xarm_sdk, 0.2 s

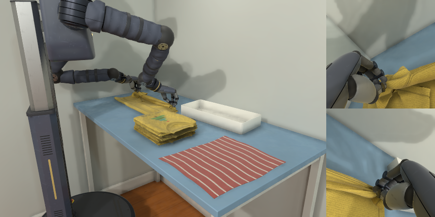R 520 48 39, 26 2 -97, 96 7 26, 0, tips 15 52 120, 23 54 125, 3 54 125, -12 49 122, -27 51 109. L 401 337 64, 36 23 -90, -76 -49 -43, 0, tips 15 -47 121, 21 -58 125, 4 -55 125, -12 -51 122, -28 -53 109. Base. Camera 41 -1197 442, 31 90 -30, 94 -33 -2
right.set_servo_cartesian([519.6, 47.9, 39.3, 165.1, 0.2, 94.2])
right.set_gripper_position(0)
right.move_thumb(15.1, 52.0, 119.9)
right.move_index(22.9, 53.5, 125.2)
right.move_middle(3.1, 54.0, 125.0)
right.move_ring(-12.1, 49.2, 121.7)
right.move_little(-27.4, 51.1, 109.5)
left.set_servo_cartesian([401.0, 337.3, 63.8, -154.7, 0.2, -57.3])
left.set_gripper_position(0)
left.move_thumb(15.4, -46.8, 121.1)
left.move_index(20.9, -58.1, 125.4)
left.move_middle(3.7, -55.3, 124.9)
left.move_ring(-12.2, -51.0, 121.6)
left.move_little(-28.0, -53.4, 109.5)
base.move(0.0, 0.0, 0.0)

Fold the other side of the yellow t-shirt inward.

right.set_servo_cartesian([514.1, 47.1, 36.6, 164.5, 0.0, 93.7])
right.move_thumb(19.0, 69.1, 110.4)
right.move_index(19.8, 37.9, 117.9)
right.move_middle(4.2, 46.4, 121.5)
right.move_ring(-12.1, 49.1, 121.7)
right.move_little(-27.3, 51.0, 109.5)
left.set_servo_cartesian([394.3, 335.7, 55.8, -153.7, 0.3, -57.2])
left.move_thumb(18.5, -67.3, 110.3)
left.move_index(19.7, -42.0, 119.0)
left.move_middle(4.5, -47.3, 120.9)
left.move_ring(-12.2, -50.9, 121.6)
left.move_little(-27.9, -53.4, 109.5)
base.move(-0.1, 0.0, 0.0)
